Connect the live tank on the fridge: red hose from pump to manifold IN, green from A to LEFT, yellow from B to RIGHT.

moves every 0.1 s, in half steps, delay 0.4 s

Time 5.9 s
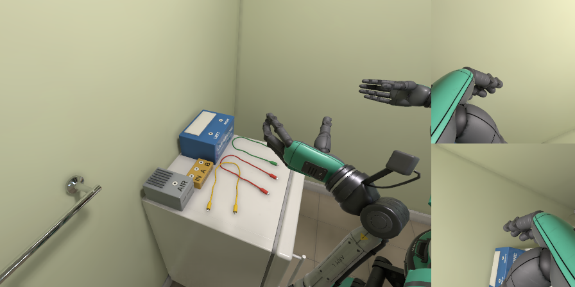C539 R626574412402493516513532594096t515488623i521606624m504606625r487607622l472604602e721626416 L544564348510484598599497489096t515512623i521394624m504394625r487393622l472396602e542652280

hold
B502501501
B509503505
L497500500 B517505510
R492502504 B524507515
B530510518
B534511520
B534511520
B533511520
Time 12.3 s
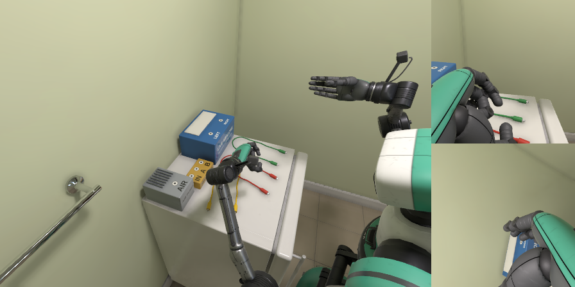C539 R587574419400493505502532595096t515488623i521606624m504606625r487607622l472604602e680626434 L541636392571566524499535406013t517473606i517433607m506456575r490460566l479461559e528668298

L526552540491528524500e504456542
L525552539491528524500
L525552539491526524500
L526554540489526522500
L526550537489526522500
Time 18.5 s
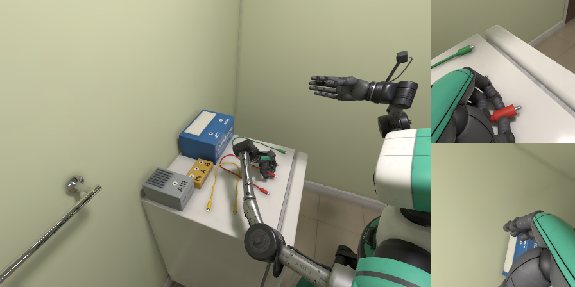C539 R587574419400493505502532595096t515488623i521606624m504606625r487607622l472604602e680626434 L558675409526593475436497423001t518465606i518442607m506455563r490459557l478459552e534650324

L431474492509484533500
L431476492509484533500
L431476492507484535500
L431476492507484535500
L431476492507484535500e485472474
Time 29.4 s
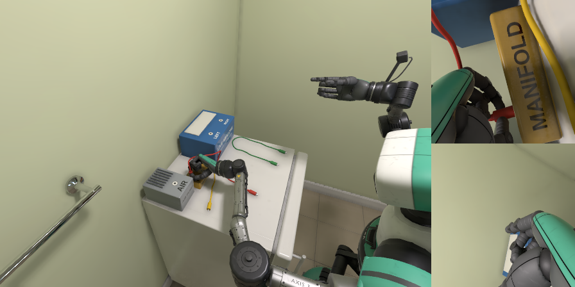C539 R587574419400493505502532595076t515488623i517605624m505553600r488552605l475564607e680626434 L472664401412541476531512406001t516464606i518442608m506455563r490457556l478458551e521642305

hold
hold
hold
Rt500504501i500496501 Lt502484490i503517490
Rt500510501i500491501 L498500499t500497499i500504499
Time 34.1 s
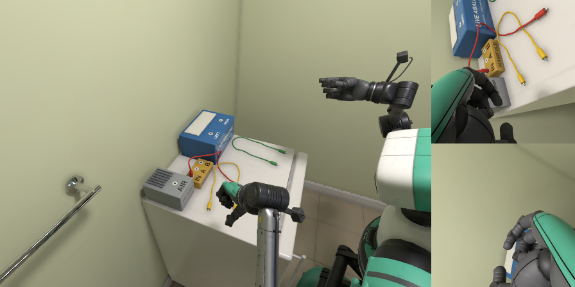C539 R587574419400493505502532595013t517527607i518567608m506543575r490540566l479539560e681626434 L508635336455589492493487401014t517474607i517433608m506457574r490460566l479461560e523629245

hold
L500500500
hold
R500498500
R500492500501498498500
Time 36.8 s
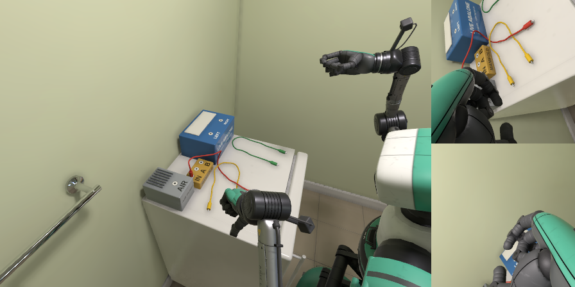C539 R587561420406518470470506595013t517527607i518567608m506543575r490540566l479539560e676624435 L511632329462592492488487402014t517474607i517433608m506457574r490460566l479461560e526628239

R529460540450498531500
R537454546444498536500e532510490
R545450556437496541500
R556446565433496546500
R565452575435500547500
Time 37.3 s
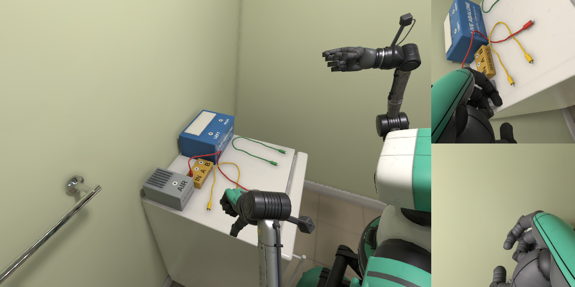C539 R589555424405498468468523592013t517527607i518567608m506543575r490540566l479539560e679626434 L511632329462592492488487402014t517474607i517433608m506457574r490460566l479461560e526628239

R563464574448508540500
R549482559470514527500
R531494541488520514500e546492473
R514500527501524506500e544482472
R502498517506522502500e541472469
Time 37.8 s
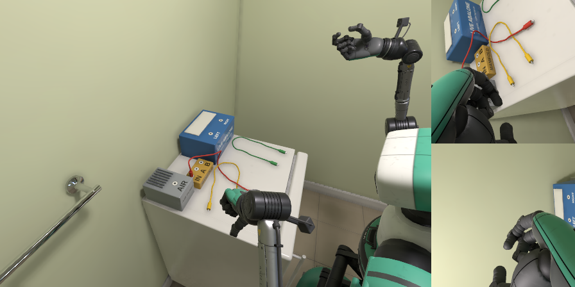C539 R603539442418445484449557565013t517527607i518567608m506543575r490540566l479539560e688629431 L511632329462592492488487402014t517474607i517433608m506457574r490460566l479461560e527628239

R492490509505516504500e539460465
R482480503499508510500e533450467
R470470498489494519500e519442471
R455462494477480530500e505434475
R449450489469468540500
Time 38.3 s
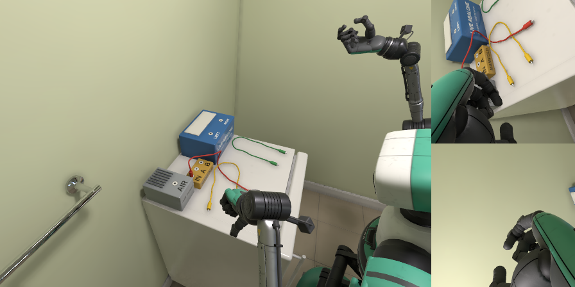C539 R610536453426433504452557567013t517527607i518567608m506543575r490540566l479539560e700626424 L511632329462592492488487402014t517474607i517433608m506457574r490460566l479461560e526628239

R441452480463458542500
R434456473461452540500
R420462467461446538500
R409472463460442532500
R402484458461440528500e438446506
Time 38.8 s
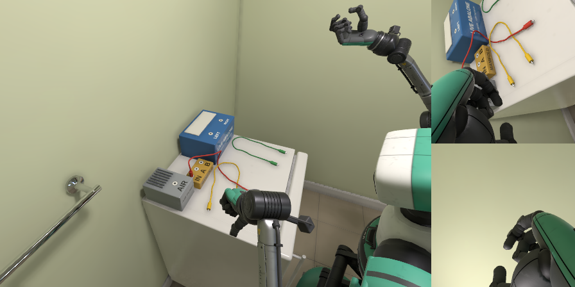C539 R603529453438422509439555557013t517527607i518567608m506543575r490540566l479539560e704609416 L511632329462592492488487402014t517474607i517433608m506457574r490460566l479461560e526628239

R401494454461438525500e434450505
R403500448461436522500e428456505
R407508449462438518500e427466507
R412516453464440515500e428474508
R419520456464444512500e430482509
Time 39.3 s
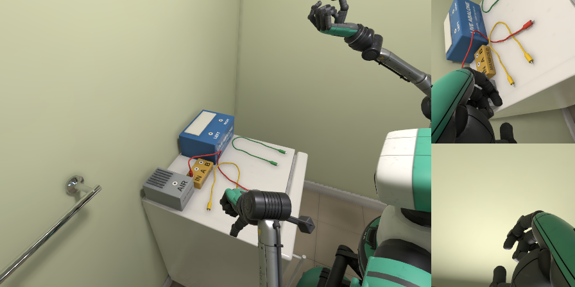C539 R580518445462409518408538496013t517527607i518567608m506543575r490540566l479539560e693590414 L511632329462592492488487402014t517474607i517433608m506457574r490460566l479461560e526628239

R431520458467448511500e434488507
R440522460471452510500e440492507
R447522466474458507500e445496506
R458520473478464505500e454500506
R467518477483472504500e462502505
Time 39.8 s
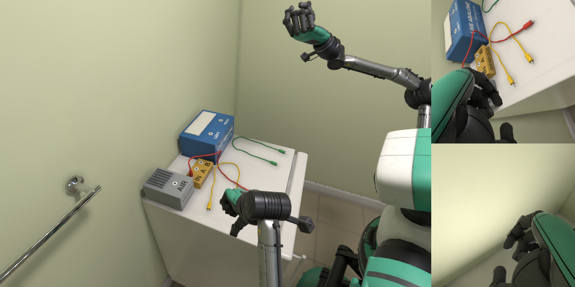C539 R558520433463412528420515443013t517527607i518567608m506543575r490540566l479539560e674582415 L511632329462592492488487402014t517474607i517433608m506457574r490460566l479461560e526628239

R476512482486478504500e472502503
R485510487490486502500e480500502
R492506494496494502500
R500500497499498502500
hold
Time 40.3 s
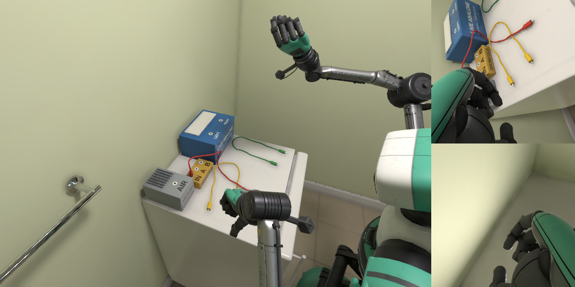C539 R542527424455418535449491414013t517527607i518567608m506543575r490540566l479539560e660581417 L511632329462592492488487402014t517474607i517433608m506457574r490460566l479461560e526628239

hold
hold
hold
R503498503
R508498509498502499500
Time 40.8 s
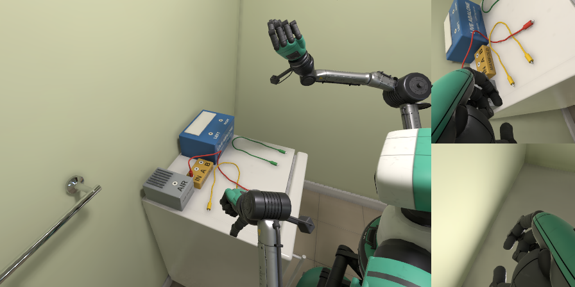C539 R540528422454419536455486412013t517527607i518567608m506543575r490540566l479539560e657581417 L511632329462592492488487402014t517474607i517433608m506457574r490460566l479461560e526628239

R516498518495504496500
R525498526494506495500
R533500533492508494500
R539502540489508491500
R545506546488510490500e552510500
R553510549485510490500e558512499
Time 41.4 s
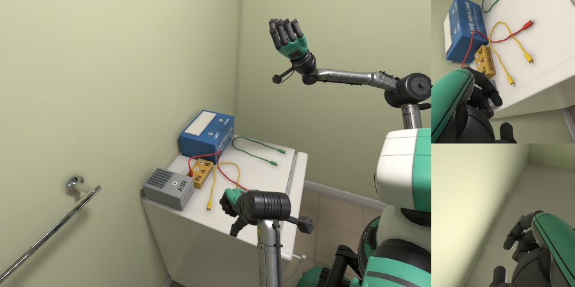C539 R541528424454420537454486412013t517527607i518567608m506543575r490540566l479539560e659581418 L511632329462592492488487402014t517474607i517433608m506457574r490460566l479461560e526628239

R557516550482508487500e564522501
R563522550477506486500e568530502
R564534548474504484500e570540504
R565542541472502484500e570548504
R561554530469498484500e566558505
